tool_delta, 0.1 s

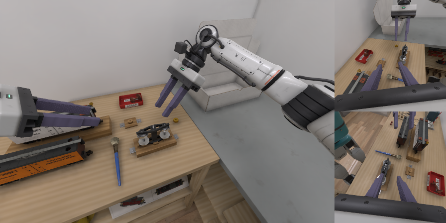R -17 304 357, -53 80 -27, -49 -4 87, 46. L -223 256 269, 55 64 53, 70 -1 -72, 56. Base. Camera 452, 0 67 75, 100 0 0

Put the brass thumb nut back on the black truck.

R476514485504485491500 L500500500 B500500500
